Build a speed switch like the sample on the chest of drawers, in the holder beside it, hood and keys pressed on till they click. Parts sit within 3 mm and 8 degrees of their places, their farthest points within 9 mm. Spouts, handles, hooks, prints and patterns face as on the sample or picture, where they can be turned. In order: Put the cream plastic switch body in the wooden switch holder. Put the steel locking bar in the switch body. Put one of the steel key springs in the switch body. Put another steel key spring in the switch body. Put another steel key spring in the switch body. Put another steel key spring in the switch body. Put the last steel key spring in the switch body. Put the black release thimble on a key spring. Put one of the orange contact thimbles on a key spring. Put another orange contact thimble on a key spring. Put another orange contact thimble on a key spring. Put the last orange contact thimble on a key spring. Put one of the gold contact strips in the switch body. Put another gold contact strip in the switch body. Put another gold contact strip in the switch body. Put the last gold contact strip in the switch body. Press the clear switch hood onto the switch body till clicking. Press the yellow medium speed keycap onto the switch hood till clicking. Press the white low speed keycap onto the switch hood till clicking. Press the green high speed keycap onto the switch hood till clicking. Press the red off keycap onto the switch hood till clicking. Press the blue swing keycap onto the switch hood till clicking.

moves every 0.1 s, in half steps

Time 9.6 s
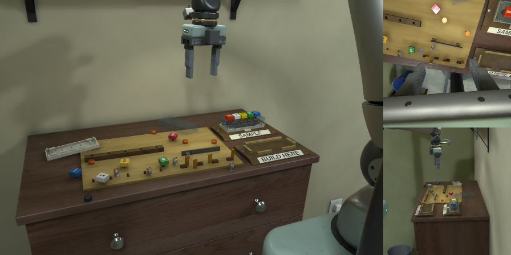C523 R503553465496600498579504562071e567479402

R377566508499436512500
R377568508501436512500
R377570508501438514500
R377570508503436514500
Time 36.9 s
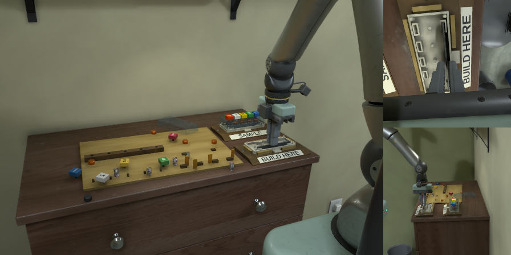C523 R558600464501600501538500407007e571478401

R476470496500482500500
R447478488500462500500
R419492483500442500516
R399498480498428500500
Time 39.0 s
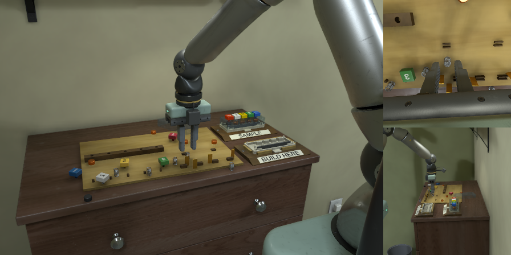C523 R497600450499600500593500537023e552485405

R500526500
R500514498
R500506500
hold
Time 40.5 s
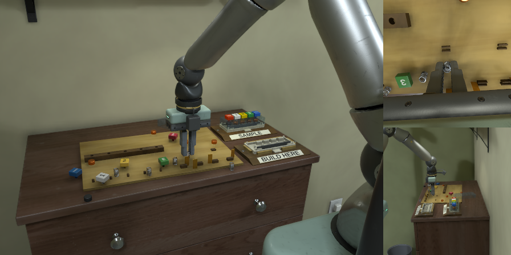C523 R497603450500600500593500537011e551486406

R516464503
R533456511
R566466522
R594484532
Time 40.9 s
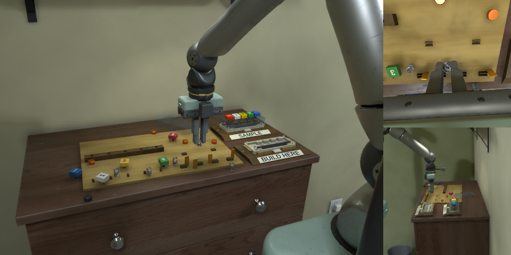C523 R508595454499600501593500537011e558482403

R611496535
R617498538
R619500538
R619500538
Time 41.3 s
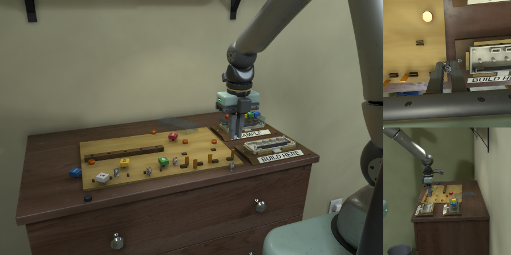C523 R531595461499600500593501537011e569479402

R619500538
R619500538
R615500538
R609502535
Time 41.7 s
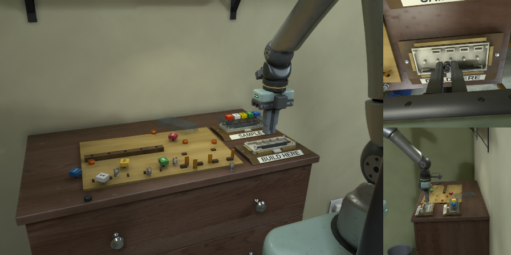C523 R560595471499600500593501537011e577478403

R586508527
R559512519
R529514510
R510512503
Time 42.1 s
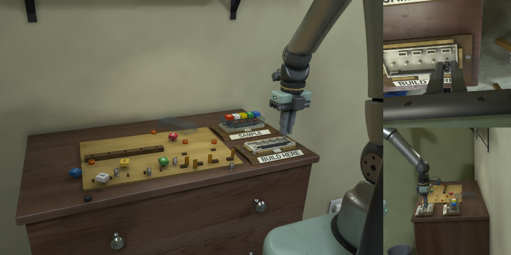C523 R571597474499600500593501537011e580479407

R500506500
hold
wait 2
R498502500
R498506500
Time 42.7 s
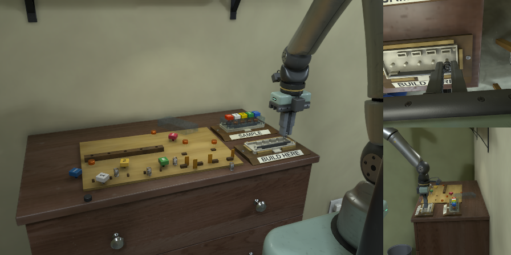C523 R571598474499600500593500537011e580479407

R500508500
R500508500
R500508498
R500510500
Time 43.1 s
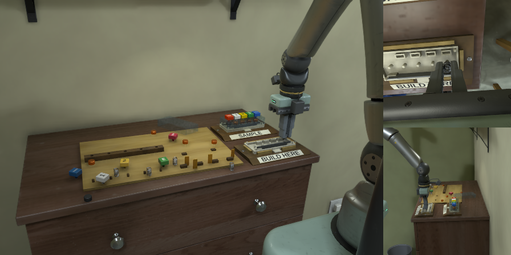C523 R571600474499600500593500537011e580479408

R500510500
R500510500
R500508500
R500508500
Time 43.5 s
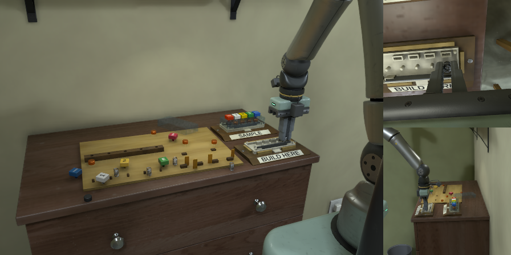C523 R571602474499600500593500537011e579480410

hold
hold
R500502500500500500504
hold
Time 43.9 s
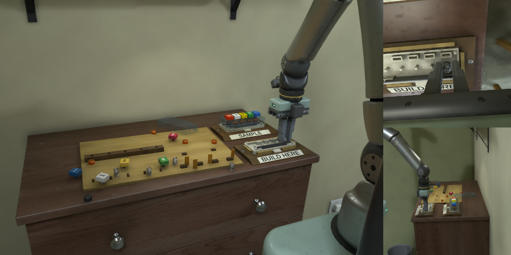C523 R571603474499600500593500537015e579480410

hold
hold
R500490500
R498480500
R492474495
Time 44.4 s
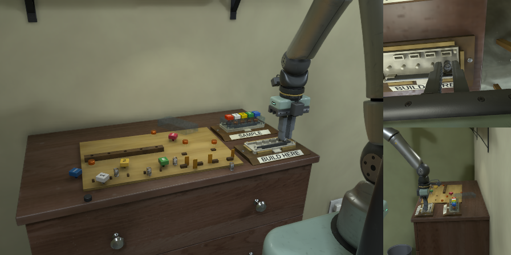C523 R571601474499600500593500537015e580479409

R481472486
R457482464
R430494444500500498508
R412500430
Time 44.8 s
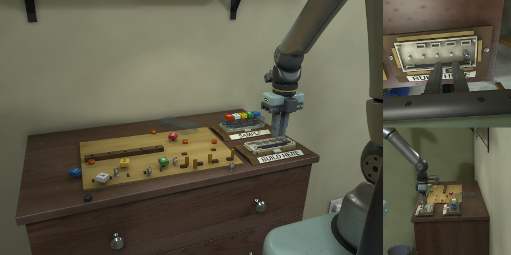C523 R561597467500600501593500537023e579477402

R402500424
R400500421
R400500421
R408504426
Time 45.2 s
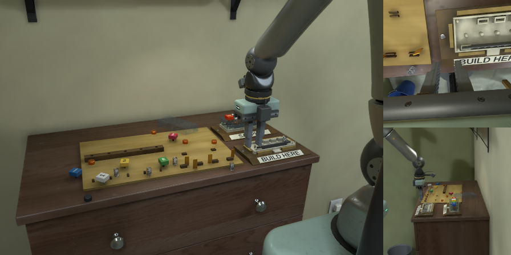C523 R539597449501600501593499537023e575476394

R419506437
R445508457
R472508478498500502500
R489506491
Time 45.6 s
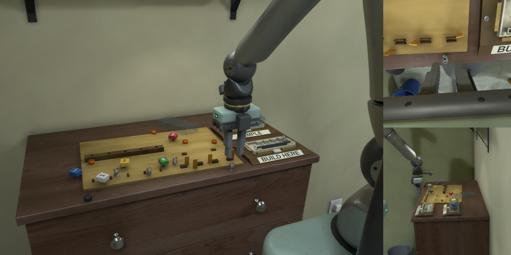C523 R527598439500600500593499537023e572476393

hold
hold
hold
hold
R500510502
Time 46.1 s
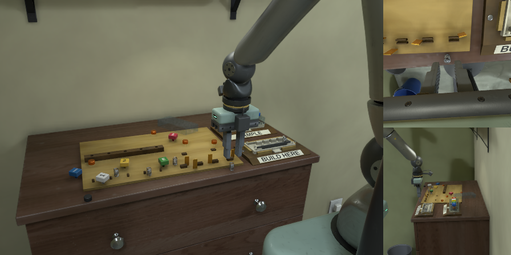C523 R526599439500600500593500537023e571476393

R500520502
R500526502
R500528500
R500524500
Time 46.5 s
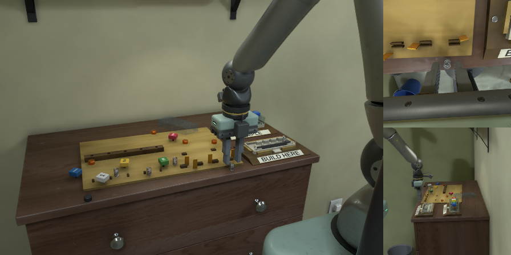C523 R526604439500600500593500537023e568477397

R500516500
hold
hold
R500500500500500500486
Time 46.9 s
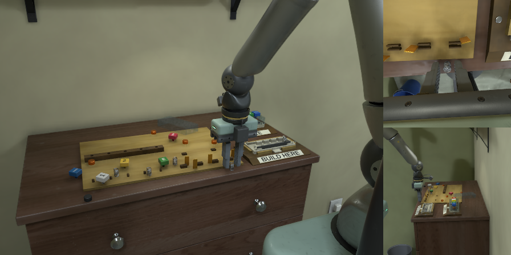C523 R526606439500600500593500537023e567478398

hold
hold
hold
hold
R500500500500500500497
R500500500500500500506
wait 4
R500490500
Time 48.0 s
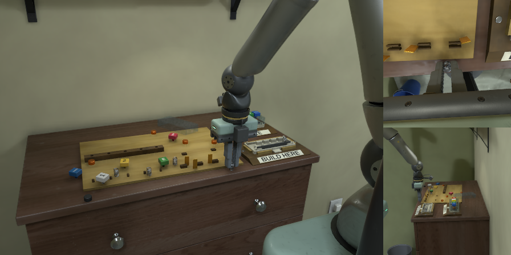C523 R526606439500600500593500537011e567478398

R502478500
R511460509
R524448520
R551458542
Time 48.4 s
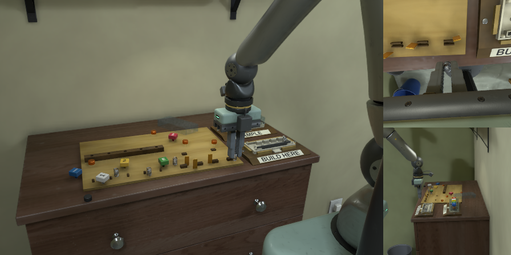C523 R529598441500600500593500537011e572476393

R575476564
R590490578
R596498580
R596500580
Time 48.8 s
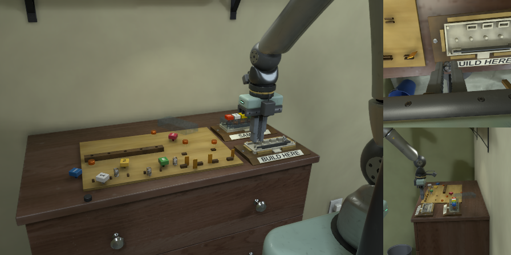C523 R548595457499600500593501537011e577476397

R590502576
R573508562
R549514542
R524514522
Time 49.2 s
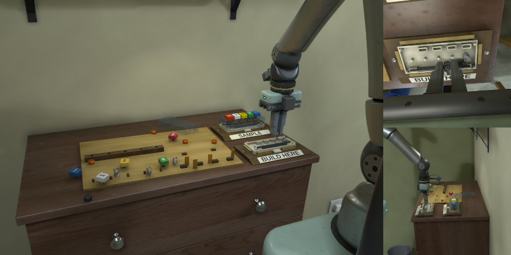C523 R564596471500600500593500537011e579478405

R507510507
R502506500
hold
hold
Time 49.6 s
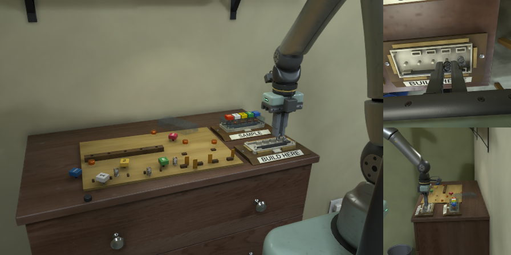C523 R565598472500600500593500537011e578478406

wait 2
R498504500
R498506500
R500508500
R500510500
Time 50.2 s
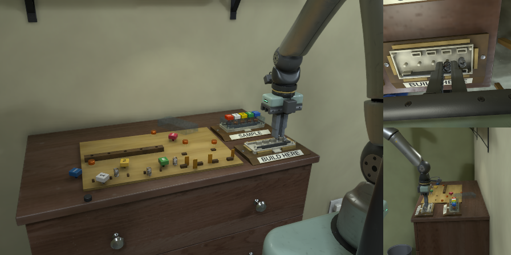C523 R565599472500600500593500537011e578479407

R500510500
R500508500
R500508500
R500510500
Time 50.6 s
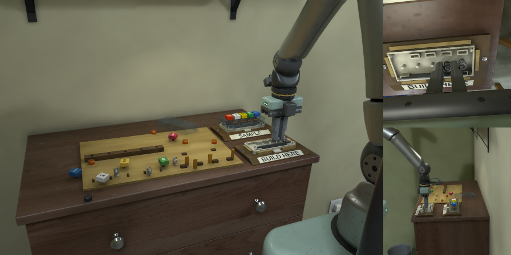C523 R564601472500600500593500537011e578479408

R500510500
R500506500
hold
R500502500
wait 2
R500502500500500500510
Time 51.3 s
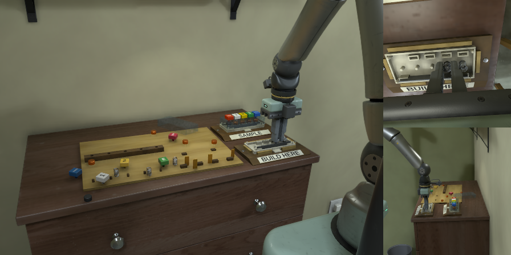C523 R564602472500600500593500537011e577480409

R500502500500500500504
hold
hold
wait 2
R502492500
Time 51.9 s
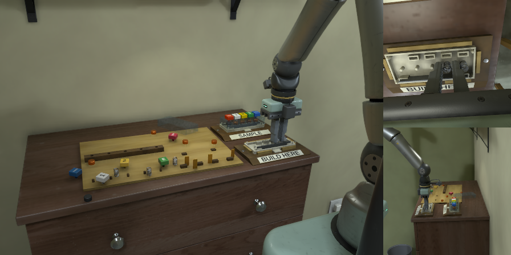C523 R564603472500600500593500537015e577480409

R500482500
R492472497
R479468492
R452478480
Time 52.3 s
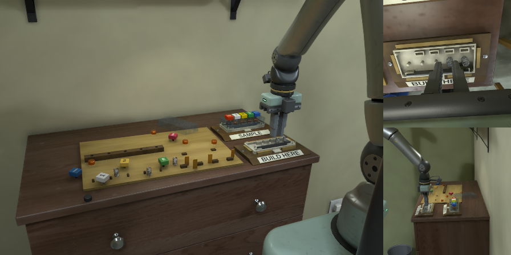C523 R562597471500600500593500537015e578478405

R424492470500500500508
R401498462
R389500457
R387500454
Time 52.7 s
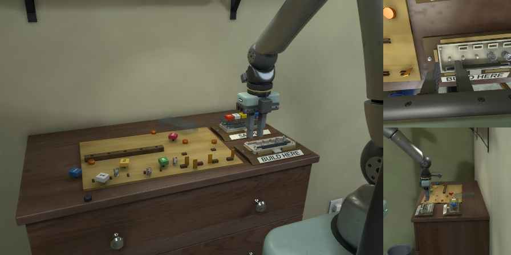C523 R542596463500600500593500537023e573478402

R387500454
R387500454
R385500454
R385502454
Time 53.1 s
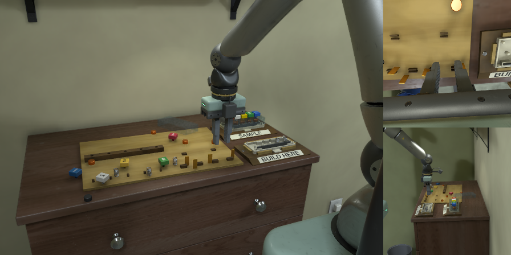C523 R517596453500600500593500537023e564480401

R387502454
R385500454
R385500454e440522495
R387500454
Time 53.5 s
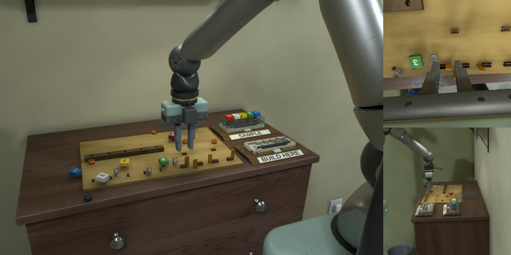C523 R492596442500600500593500537023e552484401

R387500454
R385500454
R387500454
R399500459
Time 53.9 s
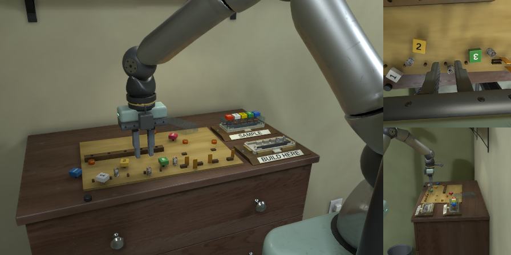C523 R466596432500600500593500537023e538492400

R414500467
R442500477
R471502488
R490500495
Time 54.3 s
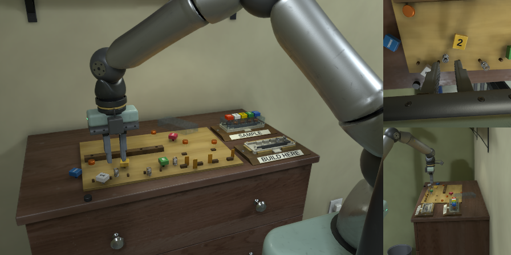C523 R453596426500600500593500537023e529497399

hold
hold
hold
R500510502
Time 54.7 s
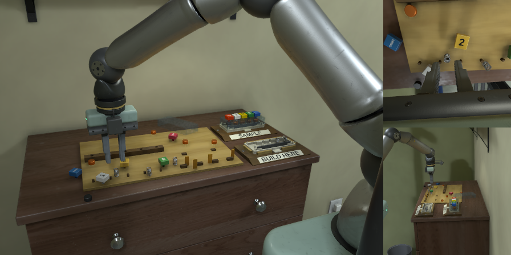C523 R453596426500600500593500537023e529497399

R500520500
R500528500
R500528500
R500524500
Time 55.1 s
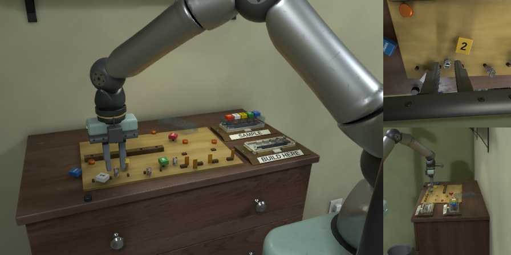C523 R453602426500600500593500537023e528499400

R500516500
hold
R500502500
R500500500500500500486
